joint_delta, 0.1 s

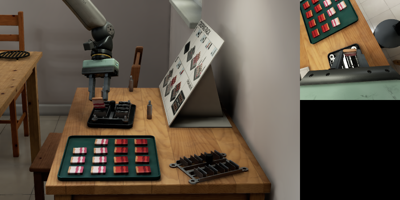R joints -28 43 -4 97 -29 61 -24, 522 114 91, -5 -54 -84, -93 32 -15, 37. Torso joints 581. Base. Camera 600 -1338 564, 6 95 -31, 100 -5 2

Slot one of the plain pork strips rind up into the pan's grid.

R475543500450474570465499 B500500500
